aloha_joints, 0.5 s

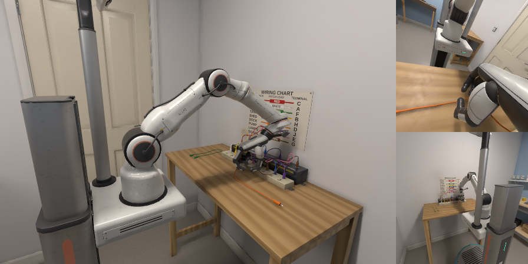R joints 4 46 75 -125 -126 73, 547 -24 67, -17 -11 -98, -85 52 9, 7, tips 25 46 154, 26 88 156, 9 62 106, -14 57 94, -30 55 84. Torso joints 556. Base. Camera -81 -642 472, 48 84 -24, 87 -50 1
[0.072, 0.804, 1.303, -2.180, -2.206, 1.279, 0.05, 0.025, 0.046, 0.154, 0.026, 0.088, 0.156, 0.009, 0.062, 0.106, -0.014, 0.057, 0.094, -0.030, 0.055, 0.084, 0.556, 0.000, 0.000, 0.000]

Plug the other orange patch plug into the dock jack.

[0.083, 0.914, 1.247, -2.598, -2.228, 1.311, 0.05, 0.025, 0.046, 0.154, 0.025, 0.088, 0.156, 0.009, 0.062, 0.106, -0.014, 0.057, 0.094, -0.029, 0.055, 0.085, 0.556, 0.000, 0.000, 0.000]
